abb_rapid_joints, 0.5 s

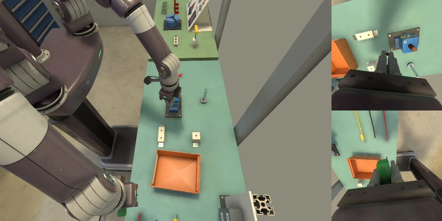R joints 45 25 30 94 0 31 -142, 336 -463 1093, 0 0 -100, -99 -13 0, 24. L joints -34 46 34 62 -1 39 13, 449 -72 1013, -1 2 -100, 38 93 2, 9. Torso joints 902. Base. Camera 479 -482 1602, -7 53 -85, 100 4 -6
T_ROB_R: MoveAbsJ [44.7,25.0,29.8,94.1,0.0,31.1,-142.4], vmax, fine, tool0;
T_ROB_R: g_MoveTo 23.6;
T_ROB_L: MoveAbsJ [-34.1,45.6,34.4,62.1,-1.2,38.9,12.7], vmax, fine, tool0;
T_ROB_L: g_MoveTo 8.9;
Set_torso [902.0];
Set_base [0.0,0.0,0.0];

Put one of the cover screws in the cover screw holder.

T_ROB_R: MoveAbsJ [44.6,24.9,29.8,94.2,0.0,31.1,-142.3], vmax, fine, tool0;
T_ROB_R: g_MoveTo 0.0;
T_ROB_L: MoveAbsJ [-45.9,58.1,27.9,51.0,-0.6,43.5,3.5], vmax, fine, tool0;
T_ROB_L: g_MoveTo 0.0;
Set_base [0.1,0.1,0.0];
